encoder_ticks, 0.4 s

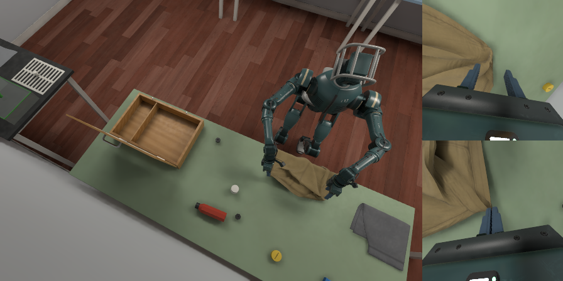R joints 92 26 -88 50 -82 67 -69, 693 -182 861, 35 30 -89, 93 -3 36, 2. L joints 99 18 -91 51 85 -83 -57, 670 165 907, 30 3 -95, 96 0 30, 54. Torso joints 246. Base. Camera 1178 -333 2235, -36 -19 -91, -43 90 -1
3090,2344,1047,2613,1113,2806,1259,2,3176,2251,1009,2623,3017,1104,1404,54,246,0,0,2048

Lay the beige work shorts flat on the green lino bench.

3090,2345,1048,2614,1112,2804,1259,0,3179,2138,1032,2385,3062,1038,1269,54,246,0,0,2048
